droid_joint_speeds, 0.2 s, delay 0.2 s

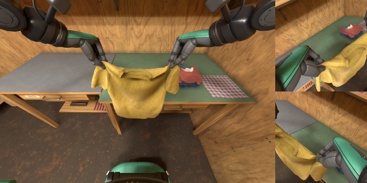R joints 91 69 -60 129 83 -69 52, 447 -130 1111, 2 31 -95, 96 25 10, 0, tips 17 41 124, 21 53 127, 3 47 125, -12 47 122, -28 49 109. L joints 108 71 -78 128 87 -64 52, 447 129 1109, 1 -31 -95, -96 26 -9, 0, tips 16 -40 124, 23 -51 126, 2 -50 125, -13 -47 122, -28 -49 110. Torso joints 244. Base. Head 0 40. Camera 138 0 1295, 68 0 -74, 0 -100 0

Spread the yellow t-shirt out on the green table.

[-0.06, -0.03, -0.04, -0.07, -0.07, 0.06, -0.05, 1.00, 0.000, 0.000, 0.000, 0.000, 0.000, 0.000, 0.000, 0.000, 0.000, 0.000, 0.000, 0.000, 0.000, 0.000, 0.000, -0.07, -0.05, -0.04, -0.09, -0.07, 0.07, -0.05, 1.00, 0.000, 0.000, 0.000, 0.000, 0.000, 0.000, 0.000, 0.000, 0.000, 0.000, 0.000, 0.000, 0.000, 0.000, 0.000, 0.000, 0.000, 0.000, 0.00, 0.00, 0.00]
